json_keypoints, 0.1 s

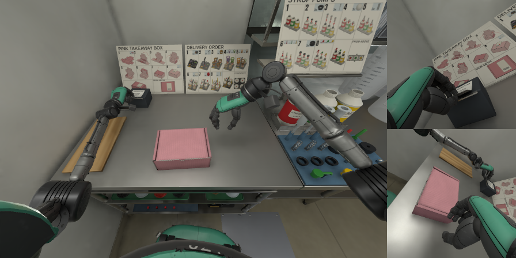R 468 -58 160, -3 -2 -100, 7 100 -3, 30, tips 15 25 124, 21 69 125, 4 70 125, -12 70 122, -27 72 109. L 707 437 96, 73 4 -68, -67 -17 -72, 0, tips 16 -40 123, 21 -52 124, 4 -54 125, -13 -54 121, -27 -52 110. Base. Head 7 42. Camera 125 10 507, 67 9 -74, 12 -99 -1
{"right": {"points": [472.4, -54.9, 279.7, 466.6, -82.6, 160.5, 470.0, -33.0, 159.2], "thumb": [15.1, 24.5, 124.4], "index": [20.7, 69.0, 125.3], "middle": [4.2, 69.6, 125.4], "ring": [-12.4, 70.2, 121.5], "little": [-27.3, 72.1, 109.1]}, "left": {"points": [619.0, 432.2, 178.4, 699.9, 434.9, 89.3, 713.3, 438.3, 103.7], "thumb": [15.8, -40.3, 122.5], "index": [21.1, -51.8, 124.4], "middle": [3.6, -54.5, 124.6], "ring": [-12.5, -54.0, 120.9], "little": [-27.4, -51.8, 109.7]}, "base": [0.0, 0.0, 0.000], "head": [0.120, 0.733]}

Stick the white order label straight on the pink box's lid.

{"right": {"points": [471.3, -55.0, 280.3, 465.7, -82.5, 161.1, 469.1, -33.3, 159.8], "thumb": [14.9, 24.7, 124.5], "index": [20.7, 68.3, 125.2], "middle": [4.2, 70.2, 125.4], "ring": [-12.4, 70.1, 121.5], "little": [-27.2, 71.7, 109.1]}, "left": {"points": [612.3, 431.5, 197.9, 693.2, 434.1, 108.8, 706.6, 437.6, 123.3], "thumb": [15.7, -47.5, 119.7], "index": [20.7, -45.8, 121.9], "middle": [3.8, -51.1, 123.2], "ring": [-11.8, -52.6, 120.6], "little": [-27.3, -51.5, 109.7]}, "base": [0.1, 0.1, 0.000]}
